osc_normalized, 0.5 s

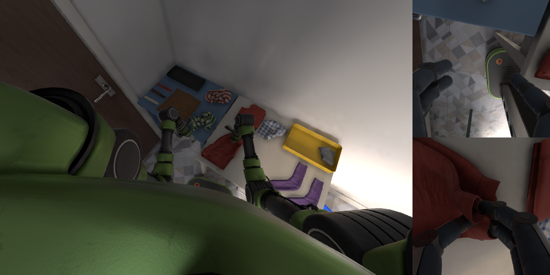R 501 -62 833, 38 -10 -92, 89 -24 39, 0, tips 0 -11 142, 12 3 146, -12 1 145. L 372 244 861, 0 2 -100, -18 -98 -2, 75, tips 0 47 146, 12 -45 146, -12 -45 147. Base. Camera 88 19 1670, 37 12 -92, 31 -95 0

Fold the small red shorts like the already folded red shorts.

[-0.003, 0.001, 0.005, 0.003, -0.014, 0.001, 1.00, 0.000, 0.000, 0.000, 0.000, 0.000, 0.000, 0.000, 0.000, 0.000, 0.000, 0.000, 0.000, 0.000, 0.000, 0.000, -0.20, 0.000, 0.000, 0.000, 0.000, 0.000, 0.000, 0.000, 0.000, 0.000, 0.000, 0.000, 0.000]
